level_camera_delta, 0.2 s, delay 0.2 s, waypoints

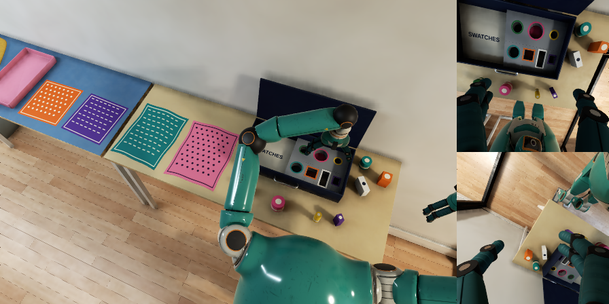R 619 977 331, 0 100 1, -99 0 -16, 88, tips 0 -56 146, 12 49 147, -12 49 147. L 318 1039 580, 0 100 0, 96 0 -27, 126, tips 0 75 145, 12 -74 147, -12 -74 147. Base. Camera 1329, -4 87 50, 100 4 0

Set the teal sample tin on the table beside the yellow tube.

R531549493500471499478t500513500i500489500m500489500 L500499500500500500500 B500500500
